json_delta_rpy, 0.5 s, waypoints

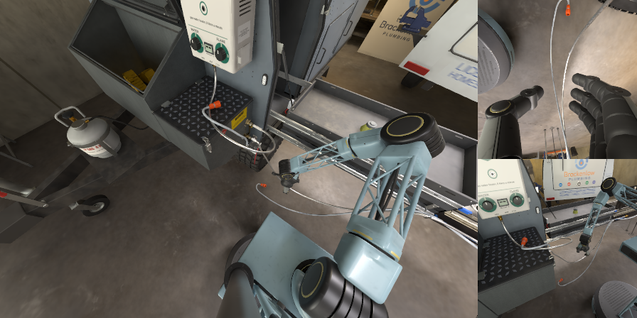R 522 216 717, 25 -22 -94, 96 20 20, 51, tips 0 -39 176, 30 35 179, 0 36 178, -30 36 178. Base. Camera -6 244 1729, 41 31 -86, 61 -80 0

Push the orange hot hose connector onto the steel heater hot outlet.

{"arm": {"position": {"x": 0.0, "y": 0.0, "z": -130.0}, "thumb": {"thumb_x": 0.0, "thumb_y": -0.3, "thumb_z": 0.0}, "index": {"index_x": 0.0, "index_y": 0.2, "index_z": 0.0}, "middle": {"middle_x": 0.0, "middle_y": -0.7, "middle_z": -0.1}, "ring": {"ring_x": 0.0, "ring_y": -0.7, "ring_z": -0.1}}}
